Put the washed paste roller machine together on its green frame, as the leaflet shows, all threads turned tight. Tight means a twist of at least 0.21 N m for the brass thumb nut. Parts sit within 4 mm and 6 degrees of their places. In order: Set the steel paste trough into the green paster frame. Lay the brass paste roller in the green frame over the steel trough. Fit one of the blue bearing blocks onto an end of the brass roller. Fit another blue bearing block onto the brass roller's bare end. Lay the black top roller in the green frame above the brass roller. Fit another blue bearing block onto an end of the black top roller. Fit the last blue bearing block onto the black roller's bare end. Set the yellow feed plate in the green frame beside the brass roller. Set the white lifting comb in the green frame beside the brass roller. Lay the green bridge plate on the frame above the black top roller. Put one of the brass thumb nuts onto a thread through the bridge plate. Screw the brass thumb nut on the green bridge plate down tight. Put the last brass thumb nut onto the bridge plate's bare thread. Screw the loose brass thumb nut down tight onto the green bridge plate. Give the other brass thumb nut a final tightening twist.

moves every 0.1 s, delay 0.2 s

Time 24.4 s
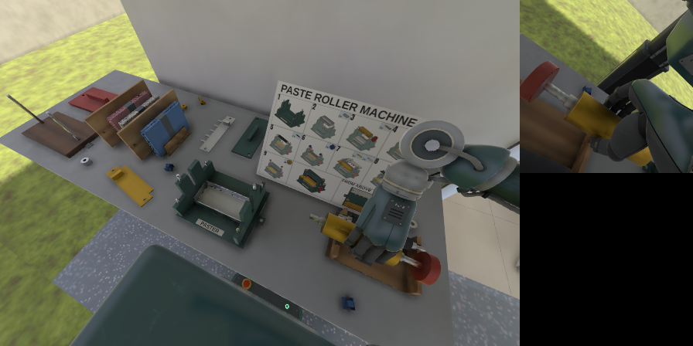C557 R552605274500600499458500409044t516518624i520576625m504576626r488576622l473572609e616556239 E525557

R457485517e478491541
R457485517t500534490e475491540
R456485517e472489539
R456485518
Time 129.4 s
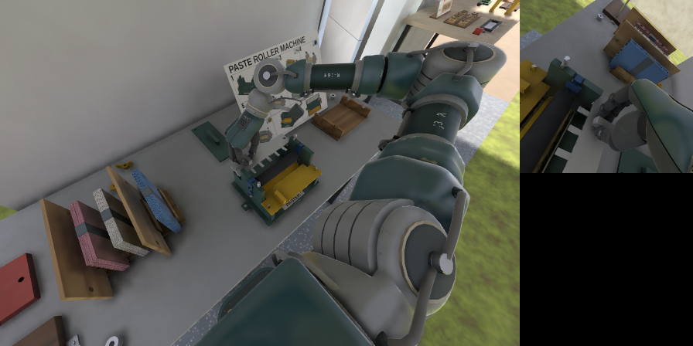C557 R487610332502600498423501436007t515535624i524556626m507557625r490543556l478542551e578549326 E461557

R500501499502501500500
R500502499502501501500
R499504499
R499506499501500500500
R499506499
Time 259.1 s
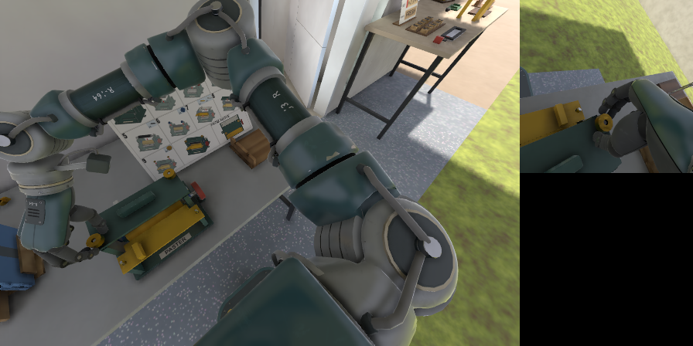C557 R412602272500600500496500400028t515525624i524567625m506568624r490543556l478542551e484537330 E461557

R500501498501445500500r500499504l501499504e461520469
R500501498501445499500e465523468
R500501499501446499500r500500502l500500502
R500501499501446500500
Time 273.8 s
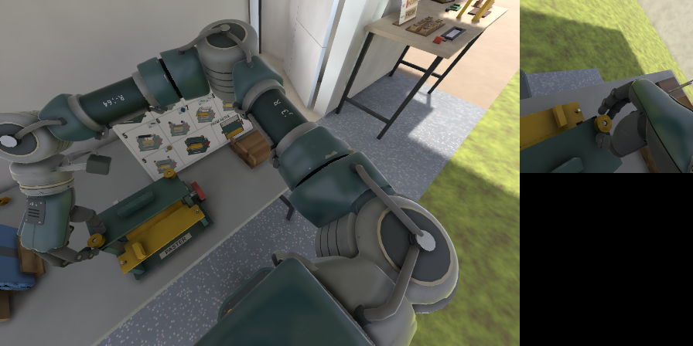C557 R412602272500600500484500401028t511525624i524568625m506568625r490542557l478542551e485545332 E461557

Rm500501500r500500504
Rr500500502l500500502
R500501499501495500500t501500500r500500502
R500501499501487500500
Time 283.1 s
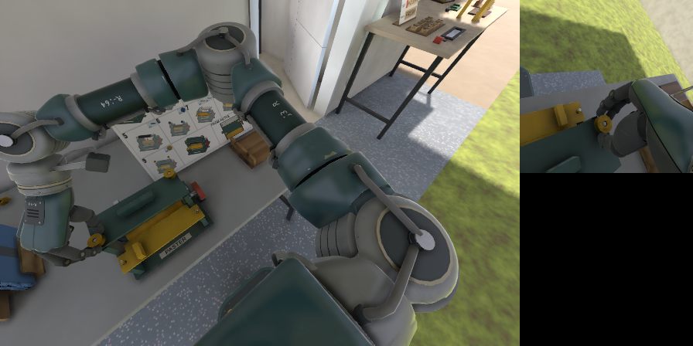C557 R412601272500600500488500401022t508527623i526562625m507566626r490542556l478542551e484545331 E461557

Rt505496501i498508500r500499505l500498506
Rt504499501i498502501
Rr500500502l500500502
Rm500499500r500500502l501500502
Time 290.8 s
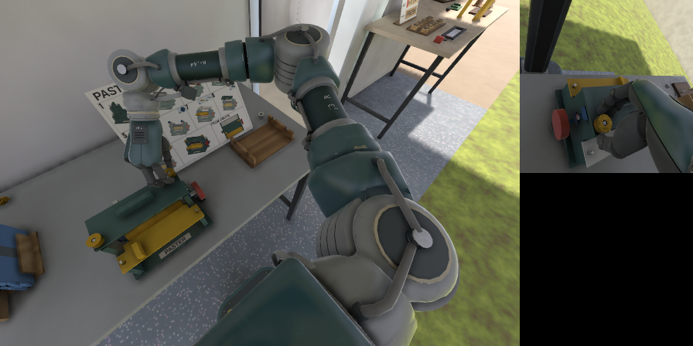C557 R439601313500600500497500400031t510524624i526567625m506571625r490541557l478542552e516549343 E461557

Rt502500500i500499500r500500502l500499504
R500501498500499500500r500500502
R500501498500492500500r500500502l500500502
R500500498500484500500r500500502
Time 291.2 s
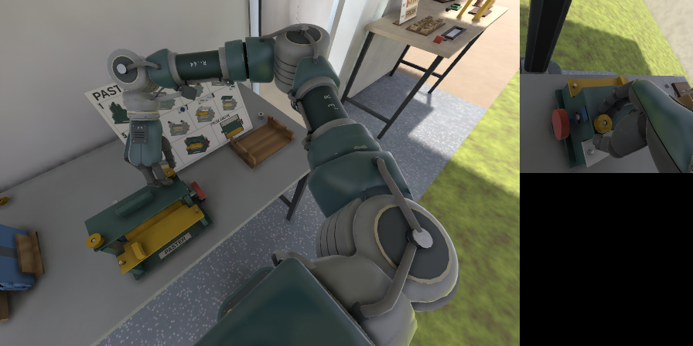C557 R439601313500600500497500400033t514523625i524571625m506571625r490540562l479539558e516549343 E461557

R499500499501480500500r500500502
R500501499501481500500
R500501498500488500500
hold
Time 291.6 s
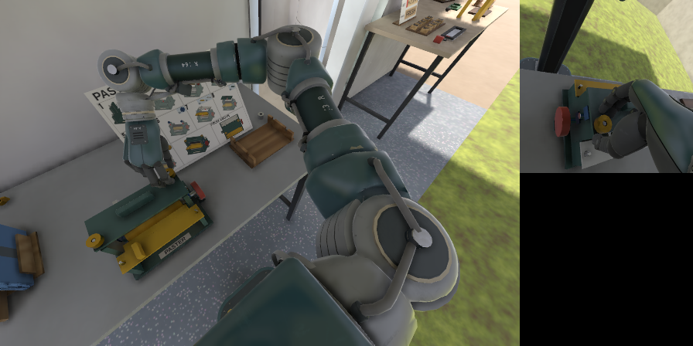C557 R439601313500600500516500401033t515522624i524570625m506571625r490540565l478539560e511549342 E461557

hold
Rt500503500i500498500m500497500
Rt500505500i500496500m500495500
Rt500505500i500496500m500495500
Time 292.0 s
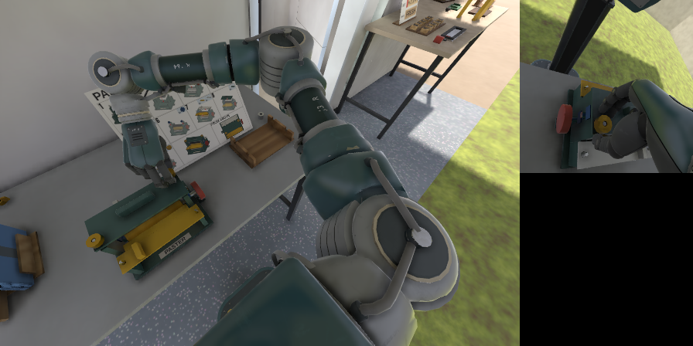C557 R439601313500600500526500404033t515522624i524570625m506571625r490540566l478539560e509550342 E461557

Rt500505500i500496500m500495500
Rt500502500i500496500m500495500
Rt500499500i500496500m500499500
Ri500495500m500500499
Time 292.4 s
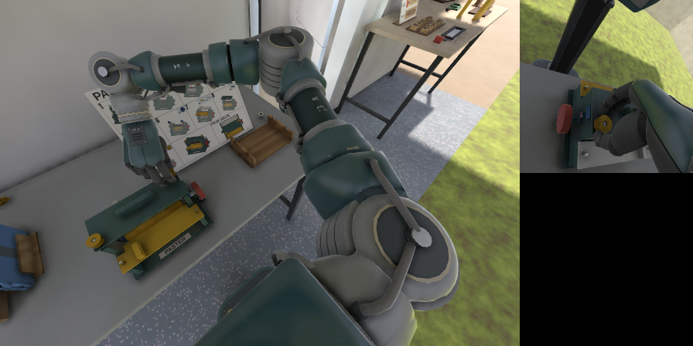C557 R439601313500600500526500403025t515527625i524566625m506566625r490540566l478539560e509550342 E461557

Rt501509498i499498499m500495498
Rt502520494i498493497m500490496r500500498l501500498
Rt502524492i498490496m500488495r500500497
Rt502522493l501500497
Rr500500497
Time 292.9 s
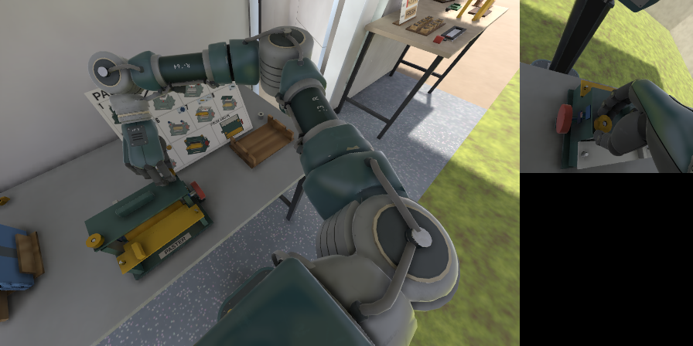C557 R439601313500600500526500403020t515529624i524563625m506564625r491540565l479539559e509550342 E461557

R500500499500501500500l500500497
R500500499500507500500r499500497
R500500499500516500500
R500500499501525500500t503522492m499488495r500501497l500501498
R500500499500531500500t505525491i498488496m499486494l500501498
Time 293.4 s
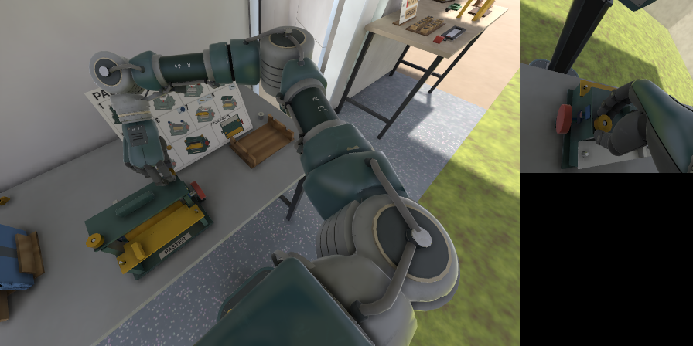C557 R439601313500600500525500403019t515529624i524563625m507563625r491540561l479539555e510550342 E461557

R500500499500528500500t507528489i498487495m499485493r500501498l500501498
R500500499500522500500t509529489i497487495m499484493r500501498l500501498
R500500499500513500500t511529489
Rt513529489i497488496m498483493r499501499l500501499
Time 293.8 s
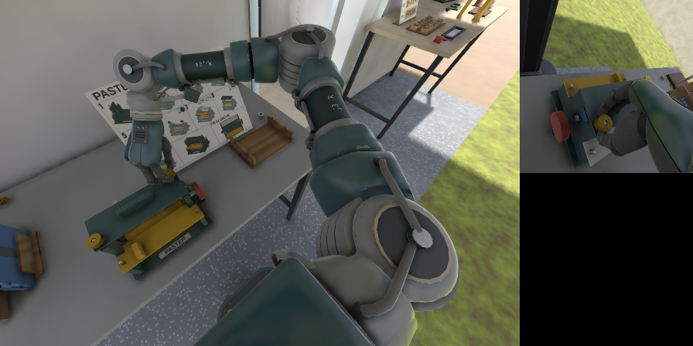C557 R439601313500600500488500401018t510530624i524562625m507564625r490541558l479540553e519549343 E461557

R499500499
Rt516529488m499483492r500502499
Rt512522493i498491497m500487495r500501500
Rt504508498i499497499m500496498
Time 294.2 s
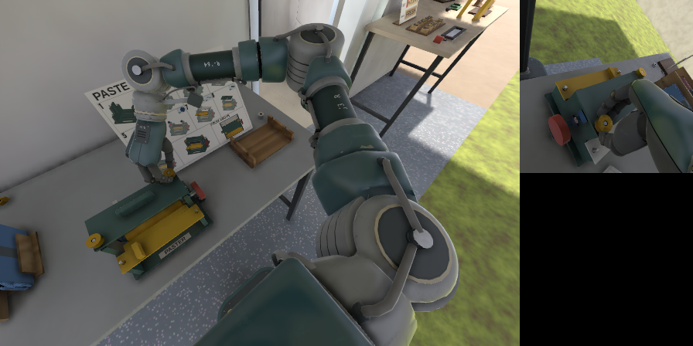C557 R439601313500600500473500404017t507531623i524561624m505564625r490542556l478542551e522549344 E461557

Rt499500500i499500500m500501500r500499500
Rt500499500i500501500m500501500r500499500
Rt500498500i500502500m500502500
Rt501498500i500502500m500502500
Rt502494500i500505500m500505500r500499502l500499501
Rt504495501i500507500m501504500r500497503
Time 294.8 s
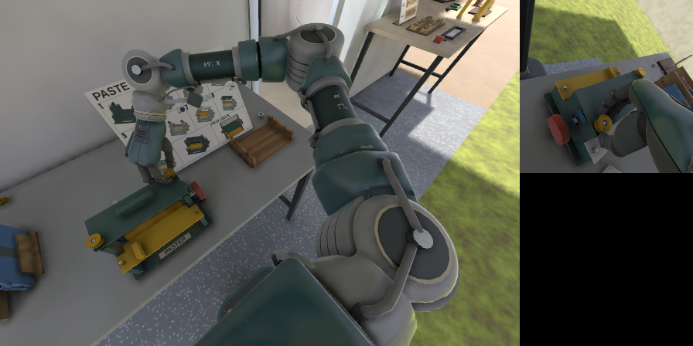C557 R439601313500600500473500404023t507528623i524564625m505566626r490542556l478542551e522549343 E461557

Rt505497501i500505501r500499506l501498505
Rt505499501r500500504l501499503
Rr500500503l501498504
Rt502500500r500500502l501499503
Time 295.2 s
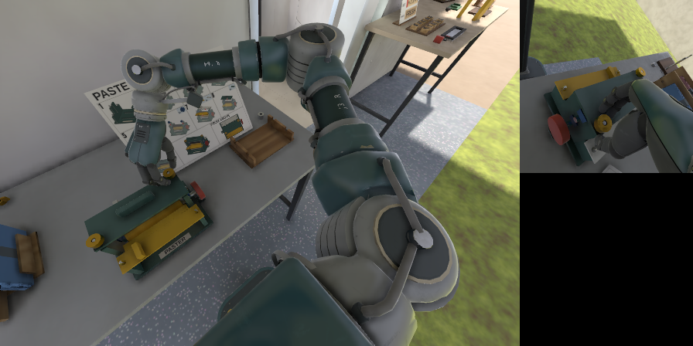C557 R439601313500600500473500404033t512523624i524571626m506571626r490540561l478540554e522549343 E461557

R501501498501498500500r500500502
R501501498501492500500r500500502l500500502
R500501499500484500500r500500502
R499501499500480500500r500500502l500500501
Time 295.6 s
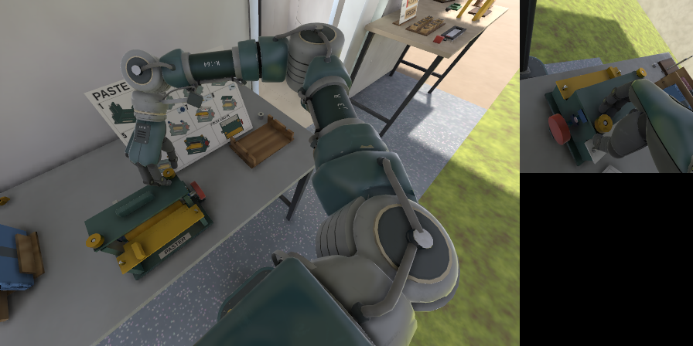C557 R439601313500600501475501403033t514523625i524571626m506571626r490540564l479539558e522549343 E461557

R500501498500481500500l500501501
R500500498500488500500
R500500499
hold
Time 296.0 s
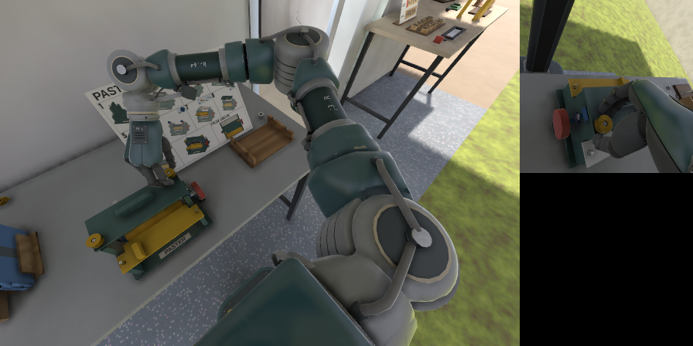C557 R439601313500600500499500400033t514523625i524571626m506571626r490540566l479539559e516550343 E461557

Rt501504500i499495500m500497500
Rt501506500i499493500m500494500
Ri500493500
Rt500505500i500493500m500494500
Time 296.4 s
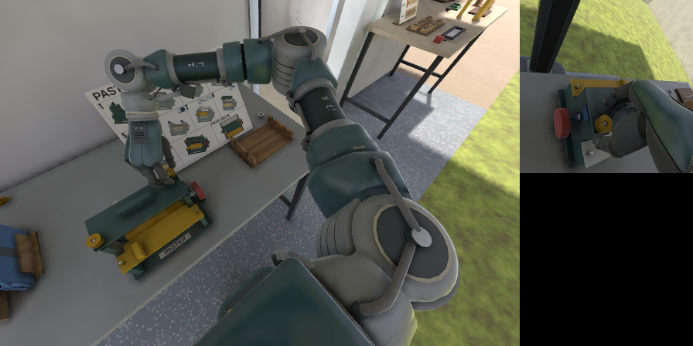C557 R439601313500600500503500400029t515525625i524568626m506569626r490540566l479539559e515550343 E461557

Rt500500499i500493500m500497500
Rt501511497i499494498m500495498r500500499l500500499
Rt502523492i498489495m500490495r500500497l500500497
Rt503532488i497485494m499486493l501500497
Ri498485494r500500497
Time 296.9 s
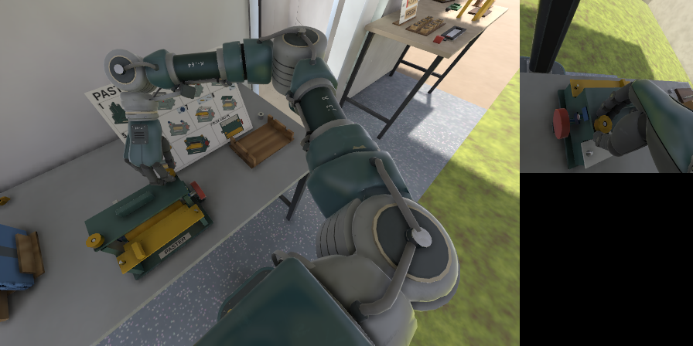C557 R439601313500600500502500400022t515527624i524562627m506564626r490540566l478539559e515550343 E461557

Ri498484494m499486494r500500497l501501498
R500500498500501500500r500500497l500500498
R500500498500507500500r500500497l500500498e507496501
R499500499500516500500r500500497l500500498
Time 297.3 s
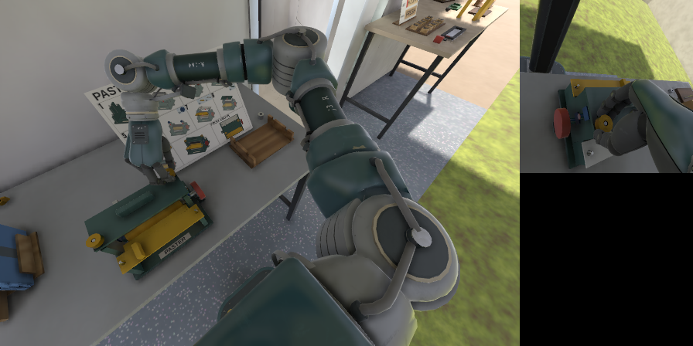C557 R439601313500600500502500400018t516529624i524562625m505563625r490540562l479540556e515550343 E461557

R499500499500525500500t501526490i497487495m500487494l500501498
R499500499500531500500t501523492i497489496m500488495r500501498l500501498
R499500499501529500500t503526490i497488496m500486494
R498500499501522500500t506529488i497487495m500483492r500501499l500501499
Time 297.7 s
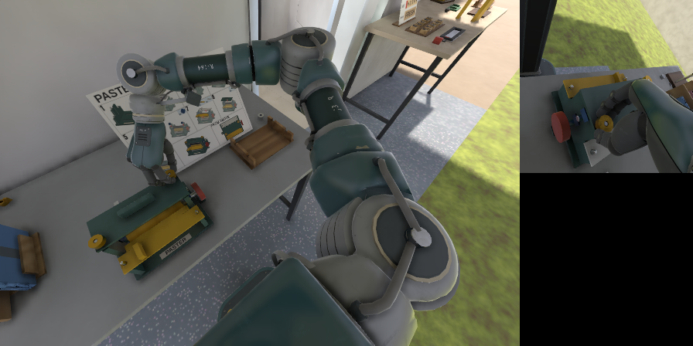C557 R439602313500600500481500402017t515530624i525561625m505564625r490540559l479540553e520550343 E461557

R497500500500513501500t508528489r499501499l500501499
Rt510529489i498489496
Rm498482492r500501499
hold
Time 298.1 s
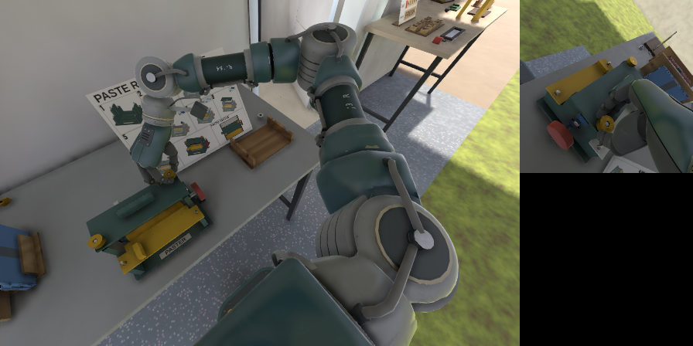C557 R439602313500600500452500412017t510531623i524559625m507566625r490541557l478542551e528549344 E461557

Rt509522492i498492497m498486494
Rt503508498i499498499m500495498
Rt500499500i500501500m501500500r499499500
Rt500499500i500501500m500501500
Rt500499500i500501500m500502500
Rt499499500i499501500m500502500
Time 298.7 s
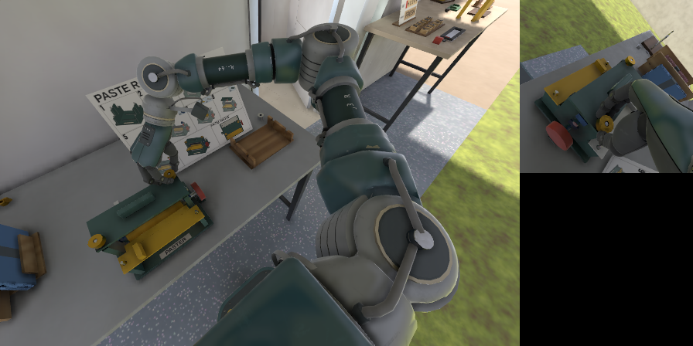C557 R439602313500600500451500413019t510529624i525560625m508566626r490542556l478542551e528549344 E461557

Rt500495500i500506500m500505500r500500502l500499501
Rt503494500i500509500m499504500r500500504
Rt504496500i499509499m499501499r500501505l501498505
Ri498505500r500499505l501499504
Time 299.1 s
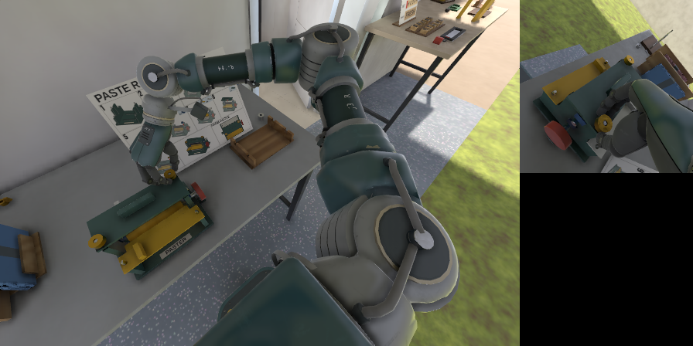C557 R439602313500600500451500413026t510526624i525564625m508570626r490541557l478541551e528549344 E461557

Ri499501501m499499500r500499505
Rt501500500l500500502
R500501498500499500500i500499500
R500500498500493500500r500500501l500500502
